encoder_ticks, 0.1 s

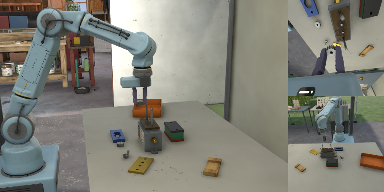R joints -2 18 -24 95 -15 81 43, 514 -127 984, 1 1 -100, 100 0 1, 23. Torso joints 371. Camera 285 -1227 1292, 20 95 -25, 98 -21 -2
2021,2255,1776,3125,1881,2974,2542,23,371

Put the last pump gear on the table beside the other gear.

2026,2239,1772,3232,1919,2864,2558,13,371
